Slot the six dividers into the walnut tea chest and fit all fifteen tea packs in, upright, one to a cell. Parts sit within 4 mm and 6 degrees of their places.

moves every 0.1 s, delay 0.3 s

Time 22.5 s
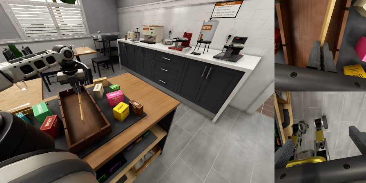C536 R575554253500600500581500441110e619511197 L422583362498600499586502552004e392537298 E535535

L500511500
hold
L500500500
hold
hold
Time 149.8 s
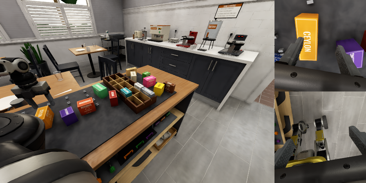C536 R575554253500600500581500441110e619511197 L380590345500600500596500528065e386519276 E535535

L459501488500503501500
L469500490500502500500
L478500493500502500500
L489500497
L497500499
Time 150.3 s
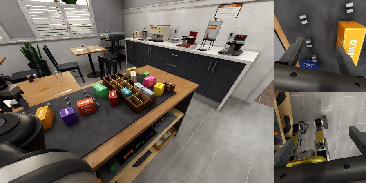C536 R575554253500600500581500441110e619511197 L355591337500600500598500522065e385521273 E535535

hold
hold
B500500495
B500500482
L501500501 B500500464
R501500499 B500500449
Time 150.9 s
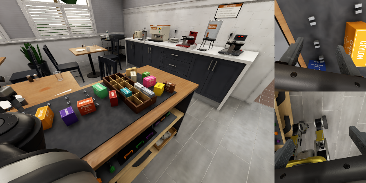C536 R575554253500600500581500441110e619511197 L351591336500600500598500521065e385522274 E535535

L501500501 B500500441
L501500501 B500500442
B500500450
B500500465
L499500499 B500500483
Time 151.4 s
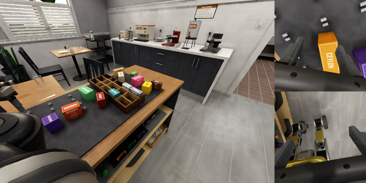C536 R575554253500600500581500441110e619511197 L351591336500600500598500521065e385522274 E535535

R499500501 L498500498 B505500497
B515500502
B528500501
B540500500
B550500500
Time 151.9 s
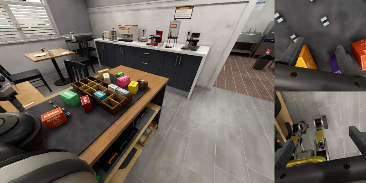C535 R575554253500600500581500441110e619511198 L351591336500600500598500521065e385522275 E535535

B557500500
B561500500
B563500500
B563500501
B560500501
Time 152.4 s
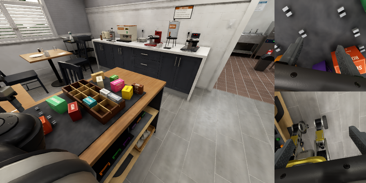C536 R575554253500600500581500441110e619511197 L351591336500600500598500521065e385522274 E535535

B554500500
B545500500
B535500500
L499500499500500500500 B524500500
B512500500
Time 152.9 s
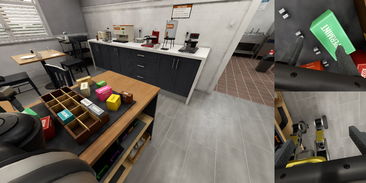C536 R574554253500600500581500441110e618511197 L351591336500600500598500521065e385522274 E535535

B502500505
B498500516
B499500531
R500500501 L499500499 B500500544
B501500555
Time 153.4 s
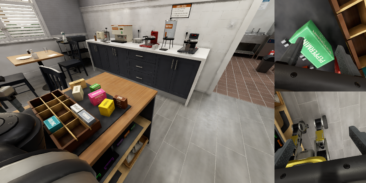C536 R574554253500600500581500441110e618511197 L350591336500600500598500521065e385522274 E535535

L499500498 B501500564
L499500499 B501500570
R500500501 B500500572
L500500500 B500500571
B500500568
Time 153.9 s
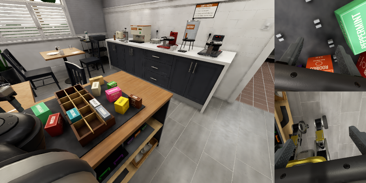C536 R574554253500600500581500441110e619511197 L350591336500600500598500521065e385522274 E535535

B500500562
B500500553
R500500499 B500500541
L501500501 B500500528
B500500513
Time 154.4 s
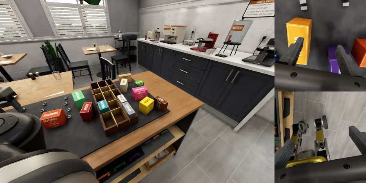C536 R574554253500600500581500441110e619511198 L350591336500600500598500521065e385522274 E535535

L501500502
hold
hold
R500500499
hold
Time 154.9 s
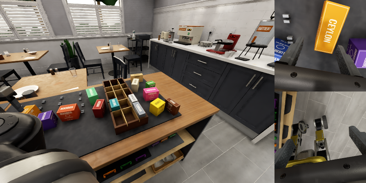C536 R574554253500600500581500441110e619511198 L350591336500600500598500521065e385522274 E535535

hold
L505500504
L510500508500501500500
L508500506
L502500502
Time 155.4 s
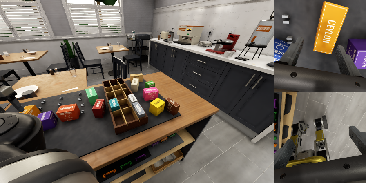C536 R574554253500600500581500441110e619511197 L350591336500600500598500521065e385522274 E535535

hold
hold
L500513508500500500497
L499526514
L499527512500500500497
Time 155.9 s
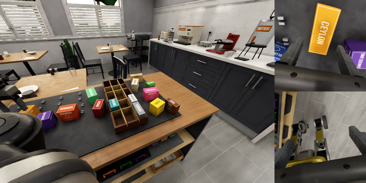C536 R575554253500600500581500441110e619511197 L353591338500600500598500520065e385522275 E535535

L499520504
L500510499500500500497
L500503500
hold
L500500500500500500497
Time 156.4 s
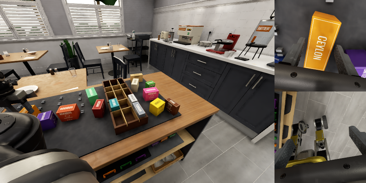C536 R575554253500600500581500441110e619511197 L353601342500600500598500520059e386527281 E535535

hold
L500500499500500500497
hold
L500500500500500500497
hold
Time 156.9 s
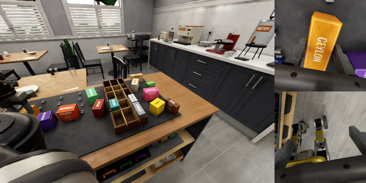C536 R575554253500600500581500441110e619511197 L353602342500600500598500520053e386527281 E535535

L500500500500500500497
hold
L500498500
L500486500
L500472500
L500459500
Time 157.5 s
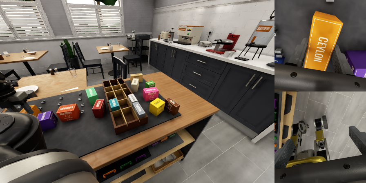C536 R574554253500600500581500441110e619511197 L353602342500600500598500520046e386527281 E535535

L502453501
L513457505500499500500
L527465510
L539479514501498500500
L547492517501497500500
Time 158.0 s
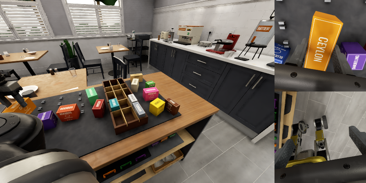C536 R575554253500600500581500441110e619511197 L353585343500600500598500520046e386522279 E535535

L550499519501497500500
L551500519500498500500
L551500519500498500500
L551500519501497500500
L551500518501497499500
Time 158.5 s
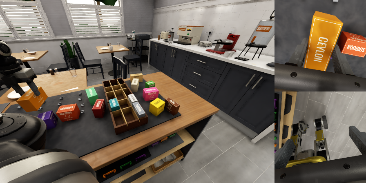C536 R574554253500600500581500441110e619511197 L374575350499600501597500524046e387517278 E535535

L551500518501497499500
L551500519
L551500519500498500500
L551500519500497500500
L551500519501497500500
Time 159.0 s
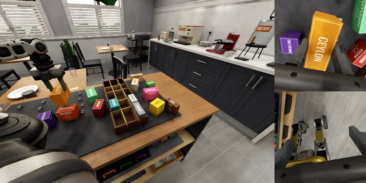C536 R574554253500600500581500441110e619511197 L403575360499600502596500529046e389518288 E535535

L551500518501497500500
L550500518501497500500
L550500519501497500500
L550500519
L547501517501498500500
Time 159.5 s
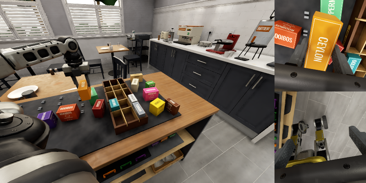C536 R574554253500600500581500441110e619511197 L431575370498600503594501533046e397528305 E535535

L541504515501497500500e530515524
L527508510
L514512505
L505509502
hold
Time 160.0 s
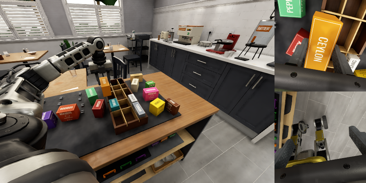C536 R574554253500600500581500441110e619511197 L456576379498600504592500538046e414542323 E535535

hold
hold
L500514499
L500526499
L499521499
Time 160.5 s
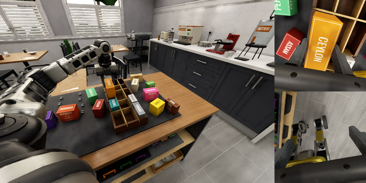C536 R574554253500600500581500441110e619511197 L460580380498600504592500538046e416543325 E535535

L498509499
L499503499
L500503500
L500503499
hold
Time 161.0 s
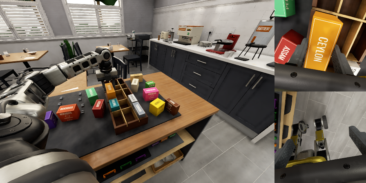C536 R575554253500600500581500441110e619511197 L460588380498600504592500538046e415545323 E535535

L500502499
L500504500499500500500
L500508501498500499500
L500512502497500499500
L500518502498500499500
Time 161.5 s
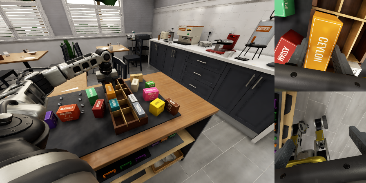C536 R575554253500600500581500441110e619511197 L460589379498600504592500538046e414545323 E535535

L500522501498500499500
L500517500
L500510500
hold
hold
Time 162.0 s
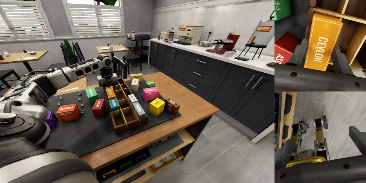C536 R574554253500600500581500441110e619511197 L460598380500600500592500538046e415547323 E535535

hold
L500500501500500500509
hold
hold
L500500500
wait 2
L501491500
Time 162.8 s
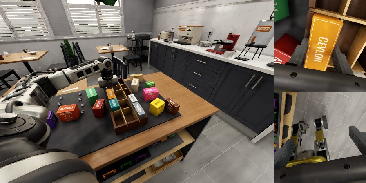C536 R574554253500600500581500441110e619511197 L460600380500600500592500538046e416548323 E535535

L503474499
L510470497500503500503
L519481493500509500500
L527492491500514500504
L531497490500517500500
